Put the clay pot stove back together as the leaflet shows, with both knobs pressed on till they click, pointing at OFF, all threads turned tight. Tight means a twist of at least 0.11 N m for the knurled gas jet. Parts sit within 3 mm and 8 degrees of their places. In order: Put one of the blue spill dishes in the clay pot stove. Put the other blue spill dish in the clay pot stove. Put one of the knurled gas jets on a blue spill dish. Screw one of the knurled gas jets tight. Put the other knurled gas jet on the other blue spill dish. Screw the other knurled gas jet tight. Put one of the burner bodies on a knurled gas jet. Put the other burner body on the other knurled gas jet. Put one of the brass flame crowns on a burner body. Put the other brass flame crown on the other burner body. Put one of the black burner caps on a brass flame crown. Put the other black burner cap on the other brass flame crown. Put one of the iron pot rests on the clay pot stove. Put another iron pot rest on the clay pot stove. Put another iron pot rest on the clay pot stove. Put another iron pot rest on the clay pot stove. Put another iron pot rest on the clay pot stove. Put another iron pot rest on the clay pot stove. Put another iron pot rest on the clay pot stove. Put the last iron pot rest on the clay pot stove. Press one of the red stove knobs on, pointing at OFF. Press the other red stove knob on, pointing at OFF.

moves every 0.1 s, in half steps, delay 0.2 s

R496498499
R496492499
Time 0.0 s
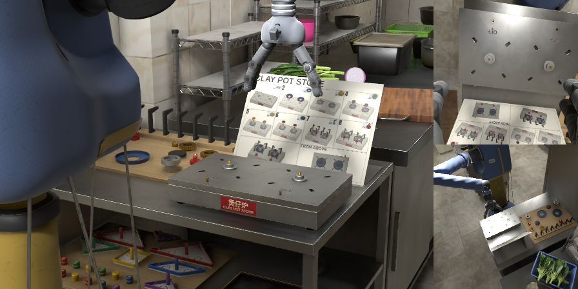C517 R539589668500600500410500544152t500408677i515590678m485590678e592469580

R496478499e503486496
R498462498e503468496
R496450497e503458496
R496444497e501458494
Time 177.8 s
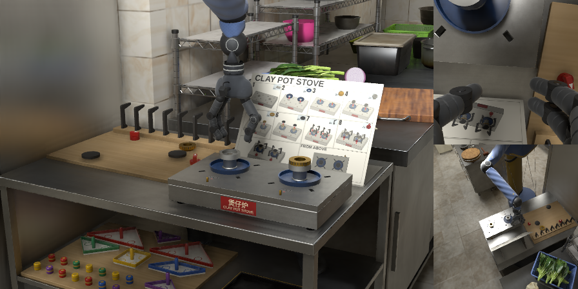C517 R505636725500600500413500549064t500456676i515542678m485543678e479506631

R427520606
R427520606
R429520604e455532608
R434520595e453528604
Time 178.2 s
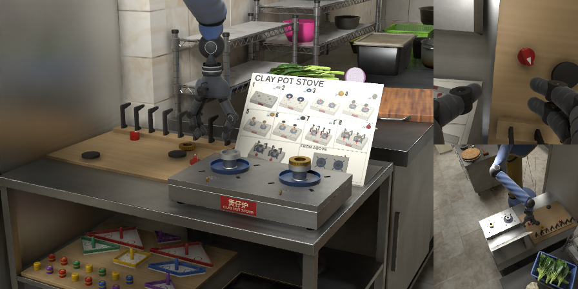C517 R488641752500600500413500549064t500456676i515542678m485543678e473513652

R443518582
R454520562
R464518547
R477520529
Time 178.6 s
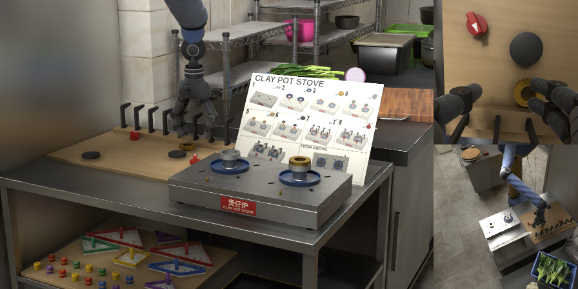C517 R476646769500600499413500549064t500456676i515542678m485543678e464518670

R486518514
R495510503
R496500499
hold
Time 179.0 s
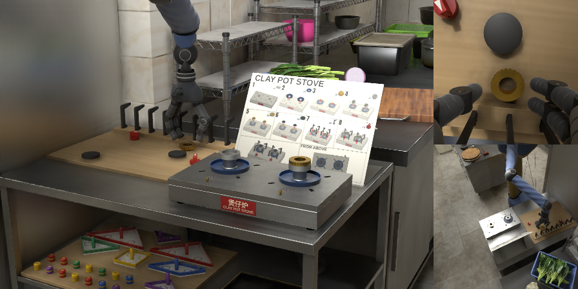C517 R472651775500600500413500549064t500456676i515542678m485543678e460521675

hold
hold
hold
hold
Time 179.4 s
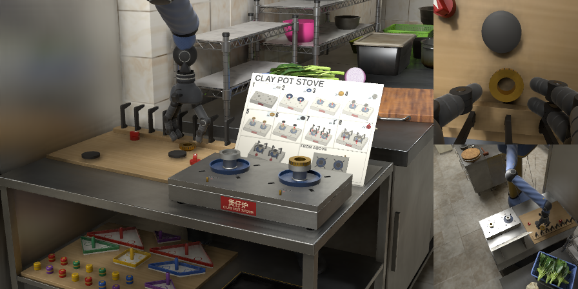C517 R472651775500600500413500549064t500456676i515542678m485543678e460521675

R499496496
hold
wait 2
R496514497t500505500i500495500m500495500
R496528497
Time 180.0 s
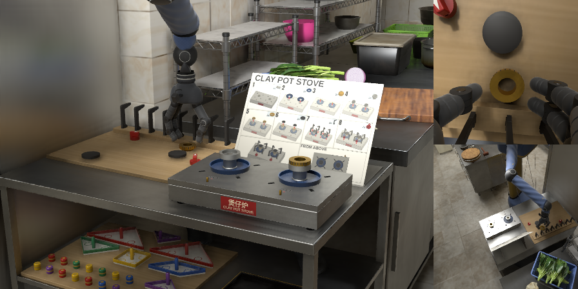C517 R472651775500600500413500549064t500456676i515542678m485543678e461521675

R496530497t500505500i500495500
R500518498t500505500i500495500m500495500
R498508498t500505500i500495500m500495500
Rt500505500i500495500m500495500
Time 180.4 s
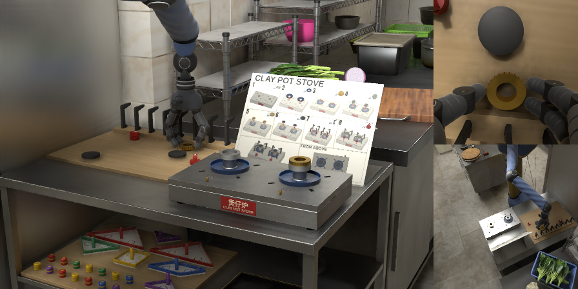C517 R472658775500600500413500549052t500462677i515537678m485537678e459524676

Rt500500501i500499500m500495500
Rt500503499i500497499m500498499
Rt500510497i500492498m500493498
Rt500517495i500487497m500489497
R499492496t500519495i500486497m500487497
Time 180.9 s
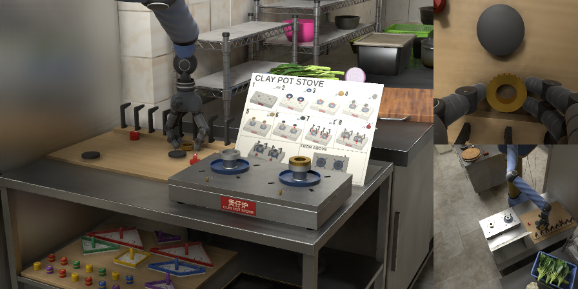C517 R472658775500600500413500549048t500464677i515535678m485534678e459525676

R503478482i500485497m500487497
R510460465m500486497
R523450431
R534446400e550464413
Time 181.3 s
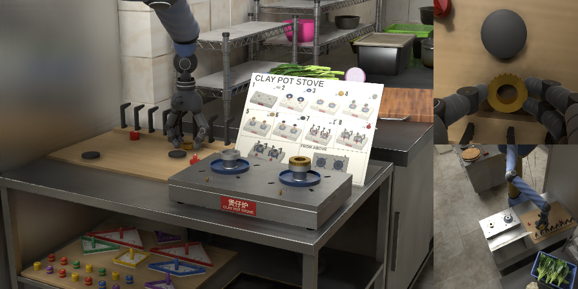C517 R474654771500600500413500549046t500465676i515534678m485534678e462522672

R541450383e552460403
R539454379e546462400
R540458377
R542456377
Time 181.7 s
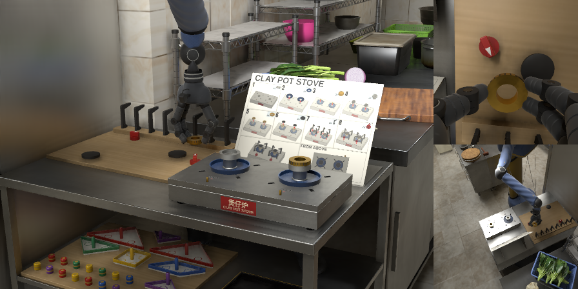C517 R482645748501600500413501549046t500465676i515534678m485534678e474513649

R542458377
R542458375
R542458377
R541458379
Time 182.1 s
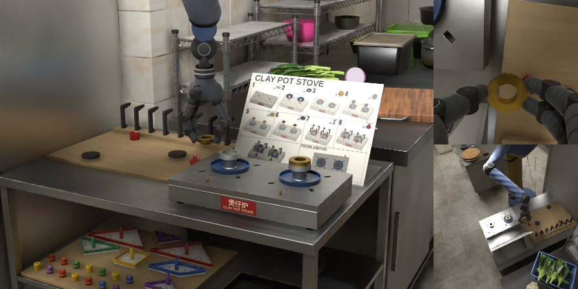C517 R492635718501600500413500549046t500465676i515534678m485533678e481504623

R540462385
R537466392
R531472408
R525480421
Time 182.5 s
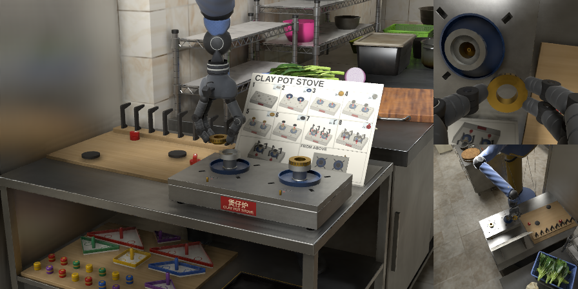C517 R500629697501600500413500549046t500465676i515534678m485533678e482494600

R517494442
R512506461
R505512481
R501510492
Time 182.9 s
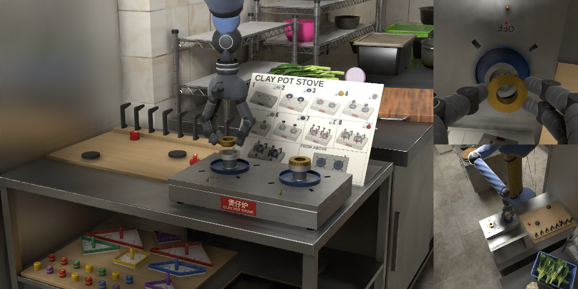C517 R505628684500600500413500549046t500465676i515534678m485533678e482490591

R496504497
hold
hold
hold
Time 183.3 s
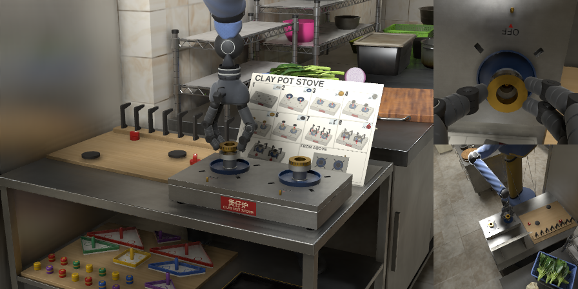C517 R505630683500600500413500549046t500465676i515534678m485533678e482490591

hold
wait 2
R498496500
hold
hold
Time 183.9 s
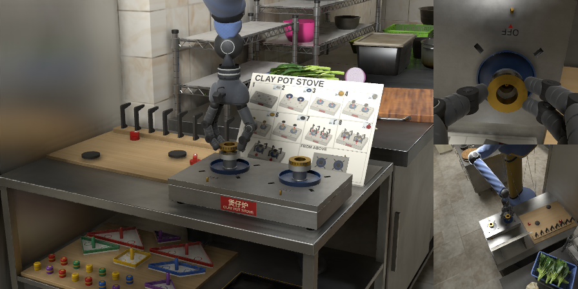C517 R505630683500600500413500549046t500465676i515534678m485533678e482490591

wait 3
R496498497
R496502497
R498504498
R498504498
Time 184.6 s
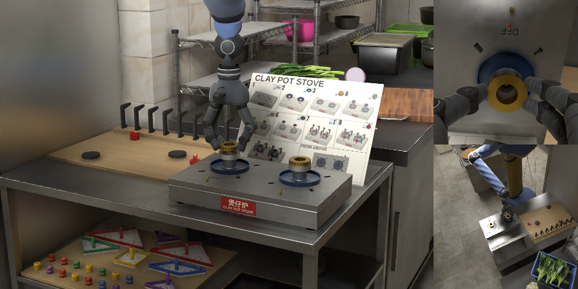C517 R505631683500600500413500549046t500465676i515534678m485533678e482490591

R498504500
R498504500
R498504498
R496506497
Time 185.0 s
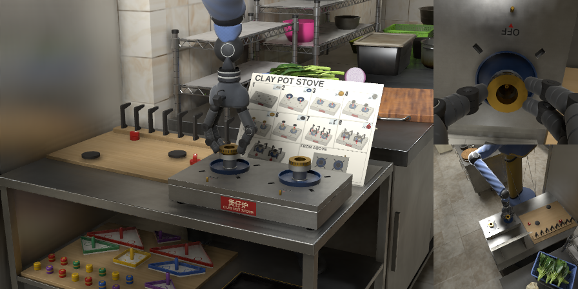C517 R505633683500600500413500549046t500465676i515534678m485533678e482490592

R498494498
R498494498
hold
hold
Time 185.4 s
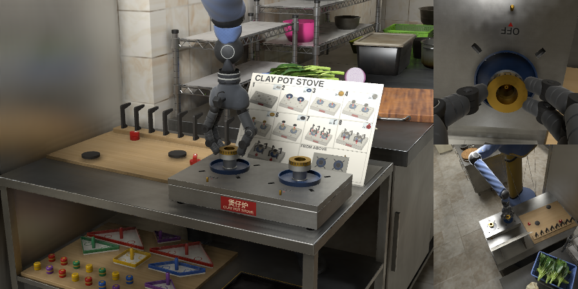C517 R505633683500600500413500549046t500465676i515534678m485533678e482490592

hold
hold
Rt500515497i500487497m500489498
R496498497t500506499i500495499m500495499
Rt500499500i500501500m500501500
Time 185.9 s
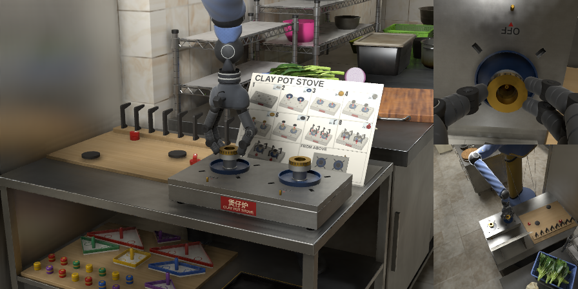C517 R505633683500600500413500549046t500465676i515534678m485533678e482490592

Rt500498500i500502500m500502500
Rt500497500i500503500m500503500
Rt500497500i500504500m500504500
Rt500494500i500506500m500507500
hold
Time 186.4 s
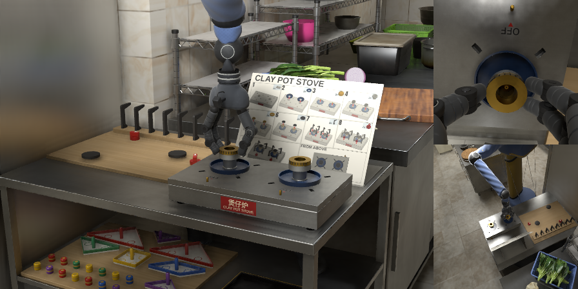C517 R505633683500600500413500549053t500461677i515537678m485537678e482490592

Rm500504500
hold
hold
hold
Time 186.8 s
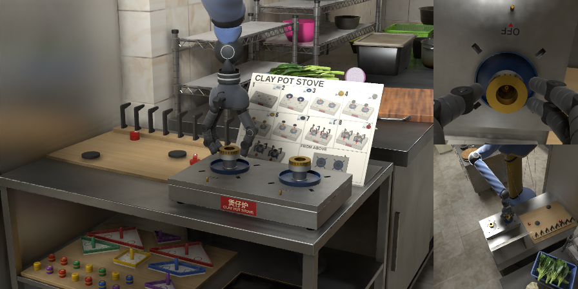C517 R505633683500600500413500549063t500457677i515542678m485542678e482490592

R498476500
R496456501t500497500i500503500m500503500
R487454518
R476466539
R461486569
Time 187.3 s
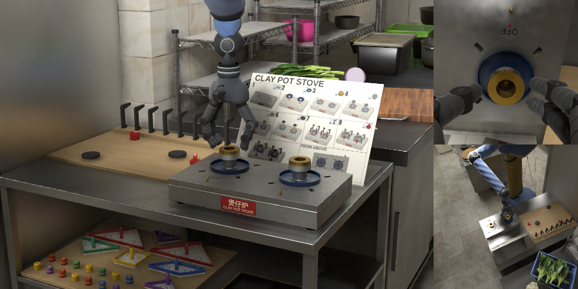C517 R504627685500600500413500549066t500455677i515543678m485544678e482489591

R449508591
R442522600
R439530602
R442530600
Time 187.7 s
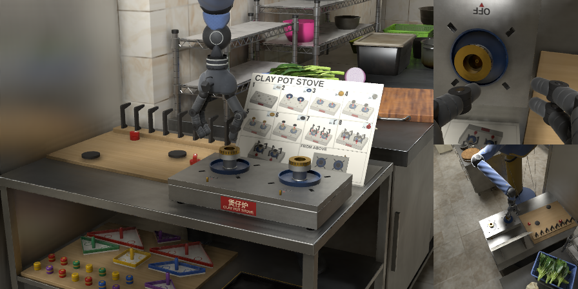C517 R494628703500600500413500549068t500454677i515544678m485545678e482496605

R442532598
R440532598
R440532600e480544602
R442532598e476540603
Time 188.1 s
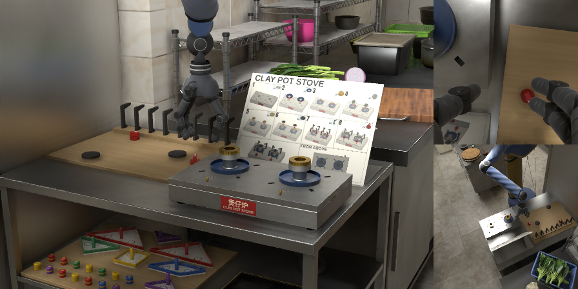C517 R482636725500600500413500549068t500454677i515544678m485545678e480506625

R447530595e472540599
R451530581e470542586
R459528568e470536572
R465526553e474528563
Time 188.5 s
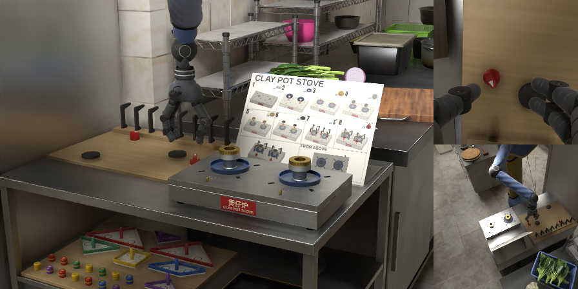C517 R471643746500600499413500549068t500454677i515544678m485545678e475515646

R473524540
R482522524
R492516511
R496508501
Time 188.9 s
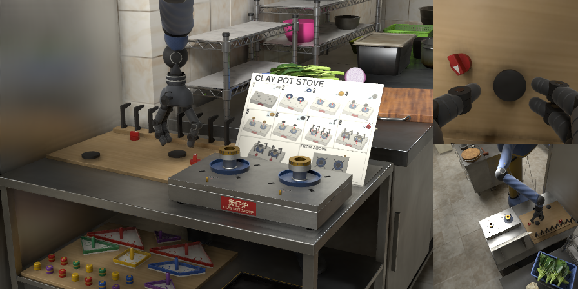C517 R465650755500600499413500549068t500454677i515544678m485545678e470519656

R498500498
hold
hold
hold
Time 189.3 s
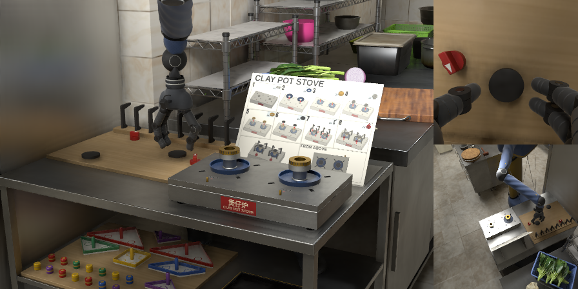C517 R465651756500600500413500549068t500454677i515544678m485545678e470520657

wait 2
R499496496
hold
R498496498
hold
R498498500t500504500i500496500m500496500
R498514500t500505500i500495500m500495500
R498528500t500505500i500495500
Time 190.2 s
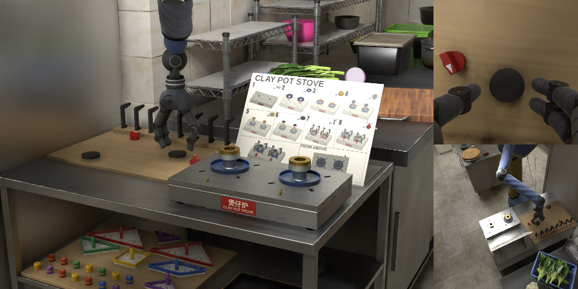C517 R465651756500600500413500549067t500454677i515544678m485544678e470520657

R498530498t500505500i500495500m500495500
R498520500t500505500i500495500m500495500
R496508499t500505500i500495500
Rt500505500i500495500m500495500
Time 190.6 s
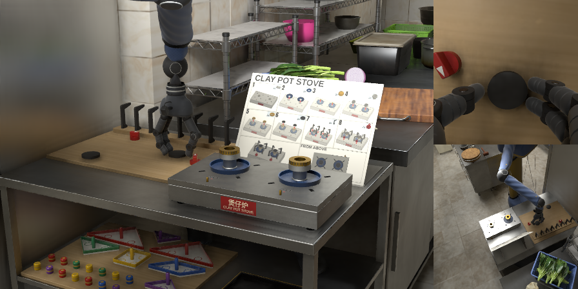C517 R465658756500600500413500549055t500461677i515538678m485538678e469523658

Rt500500499i500495500m500496500
Rt500501499i500499499m500499500
Rt500510498i500493498m500495499
Rt500519496i500487497m500489498
Rt500524493i500483496m500484496
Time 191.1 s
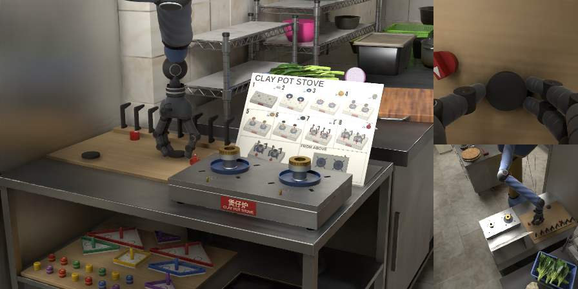C517 R465658756500600500413500549051t500462676i515536678m485536678e469523658

Rt500522494m500483496
Ri500482496m500482496
Rt500521494
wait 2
R501474494
R508448485
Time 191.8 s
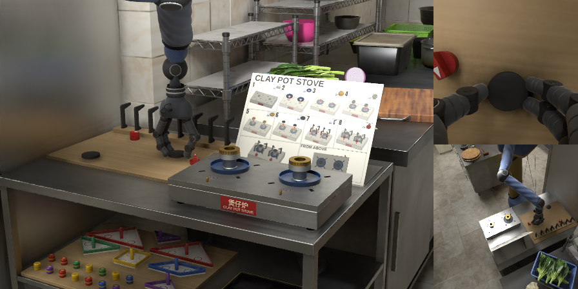C517 R465658756500600500413500549048t500465676i515536678m485535678e469523658

R530426462
R553420435
R570432416
R578448405
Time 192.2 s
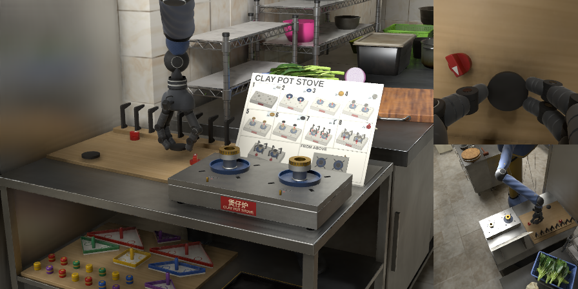C517 R470647750501600500413500549048t500465676i515536678m485535678e474516647

R582462402
R583468400
R583470400
R583468400
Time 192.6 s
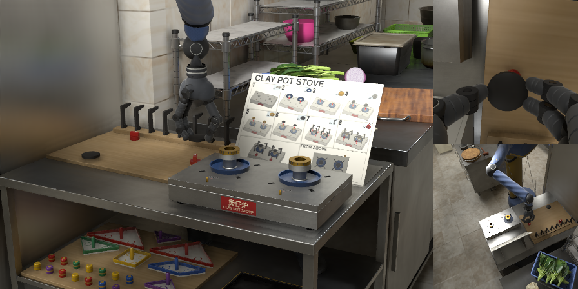C517 R487637730500600500413500549048t500465676i515536678m485535678e480507628

R583468400
R583468400
R583468400
R582468402
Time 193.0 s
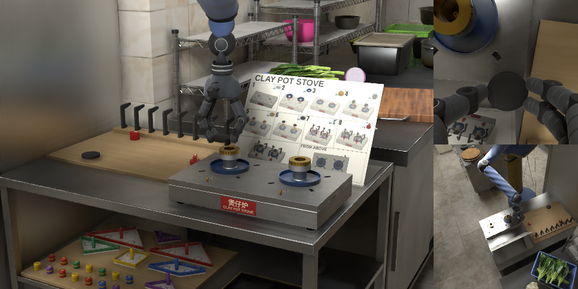C517 R506632709500600500413500549048t500465676i515536678m485535678e482499610

R584468402500502500500
R583470400e499480453
R583470400e496484459
R578472403e498490463
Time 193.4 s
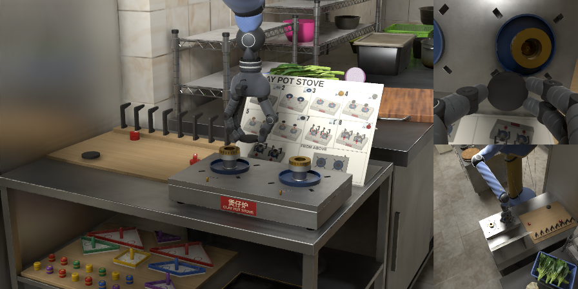C517 R525626687500600500413500550048t500465676i515536678m485535678e482491596

R573478408e496490477
R565486419
R553498433
R540506450
